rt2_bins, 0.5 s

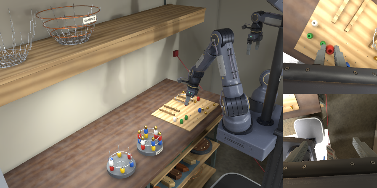R 278 -377 377, 0 0 -100, 0 -100 0, 110. L 433 122 127, 20 13 -97, 55 -84 0, 20. Base. Camera -429 1287 993, 65 -59 -48, -69 -73 -4

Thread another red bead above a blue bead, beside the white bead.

0 128 128 128 128 128 128 0 130 222 143 128 128 128 231 128 128 128
